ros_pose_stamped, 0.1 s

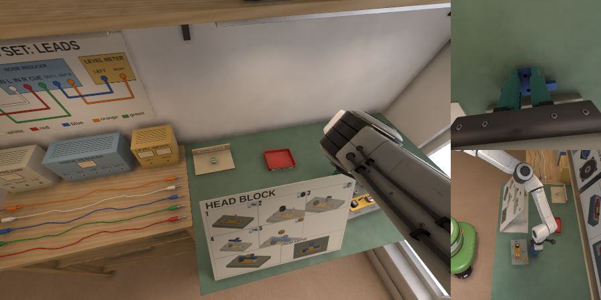R 754 -362 21, 0 0 -100, 6 -100 0, 19. Base. Camera 514 178 681, 58 -14 -80, -24 -97 0
pose: {position: {x: 0.7535, y: -0.3615, z: 0.0215}, orientation: {x: -1.000, y: -0.028, z: 0.002, w: 0.002}}
gripper: {position: 0.0191}
base: {forward: 0.0000, left: 0.0000, turn_left: 0.000}

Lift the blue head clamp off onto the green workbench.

pose: {position: {x: 0.7525, y: -0.3623, z: 0.0141}, orientation: {x: -1.000, y: -0.028, z: 0.001, w: 0.001}}
gripper: {position: 0.0112}
